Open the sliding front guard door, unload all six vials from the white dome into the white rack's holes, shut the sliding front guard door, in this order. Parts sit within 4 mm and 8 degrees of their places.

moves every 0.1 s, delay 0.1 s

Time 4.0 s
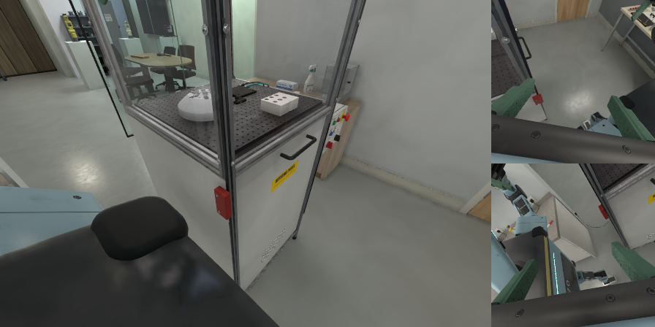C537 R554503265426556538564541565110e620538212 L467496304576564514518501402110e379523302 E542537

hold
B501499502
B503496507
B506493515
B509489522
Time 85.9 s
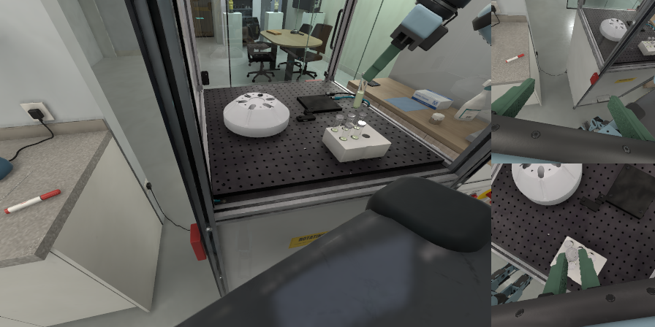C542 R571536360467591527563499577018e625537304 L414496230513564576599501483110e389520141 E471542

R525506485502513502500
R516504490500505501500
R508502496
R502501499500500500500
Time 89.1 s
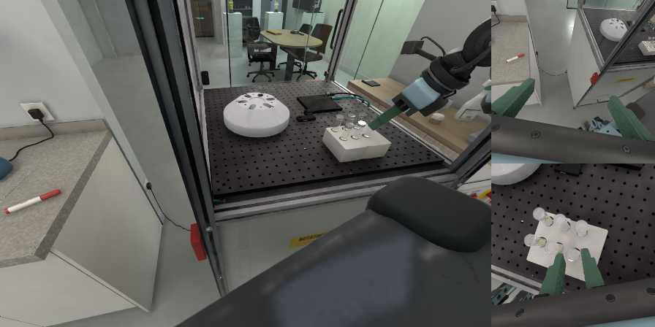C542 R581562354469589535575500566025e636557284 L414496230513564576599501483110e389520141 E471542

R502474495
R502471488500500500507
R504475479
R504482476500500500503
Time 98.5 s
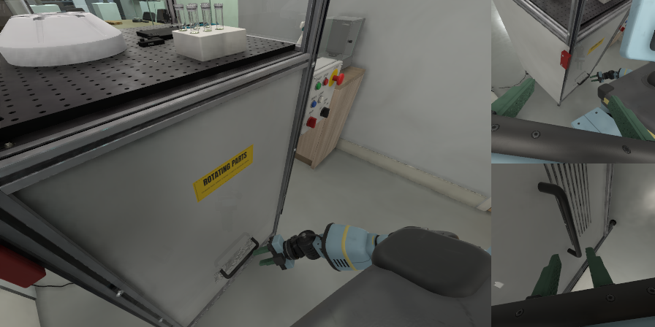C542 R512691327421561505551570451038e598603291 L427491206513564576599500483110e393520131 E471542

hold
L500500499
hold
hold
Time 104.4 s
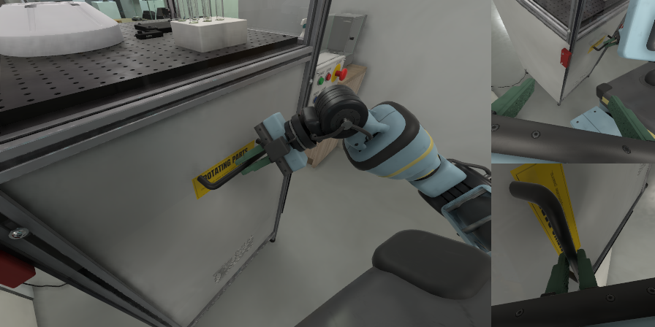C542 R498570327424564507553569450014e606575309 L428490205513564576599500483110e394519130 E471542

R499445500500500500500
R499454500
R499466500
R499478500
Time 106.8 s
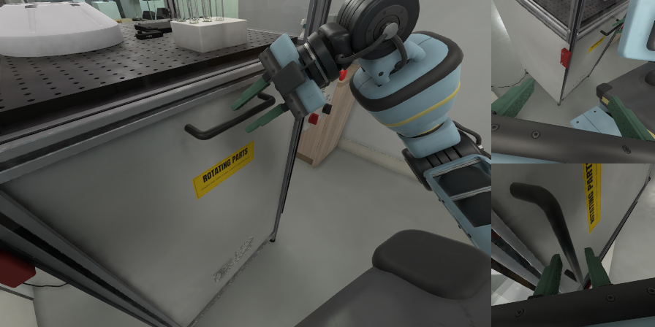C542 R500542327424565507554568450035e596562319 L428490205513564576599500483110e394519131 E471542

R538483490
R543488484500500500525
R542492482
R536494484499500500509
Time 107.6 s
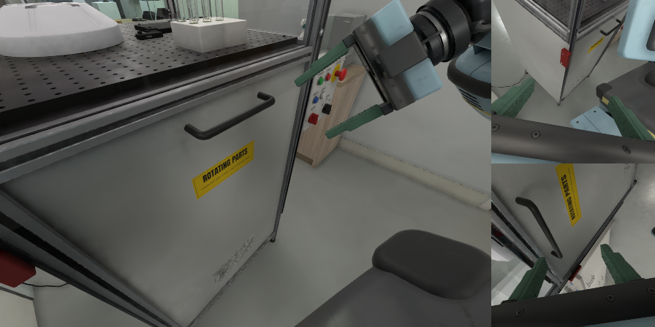C542 R527533317424564507553568450080e621554304 L428490205513564576599500483110e393519131 E471542

R500500500
hold
hold
hold
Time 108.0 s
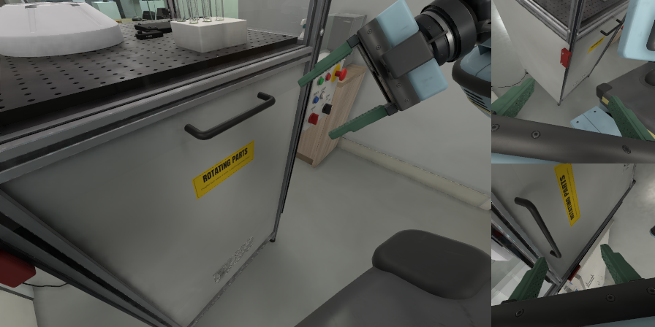C542 R527533317424564507553568450080e621554304 L428490205513564576599500483110e394519131 E471542

hold
hold
hold
hold
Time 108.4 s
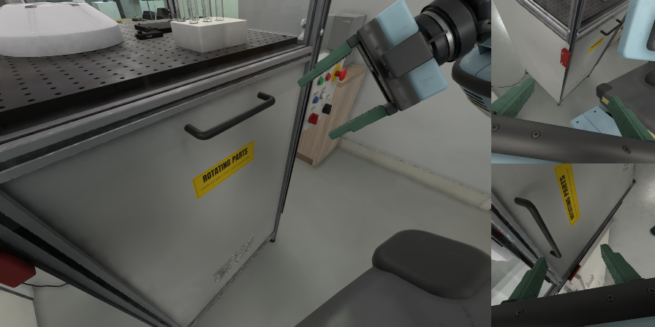C542 R527533317424565507553568450080e621554304 L428490205513564576599500483110e394519131 E471542

hold
hold
hold
hold
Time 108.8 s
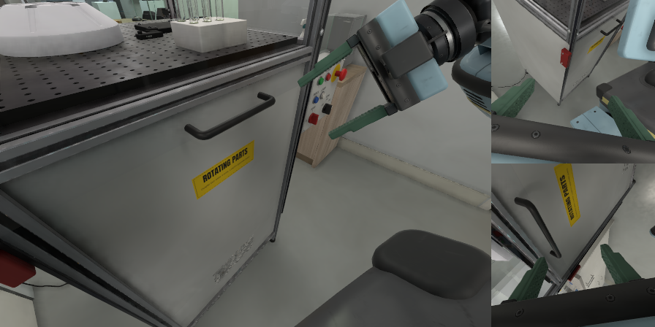C542 R527533317424565507553568450080e621554304 L428490205513564576599500483110e394519131 E471542

done
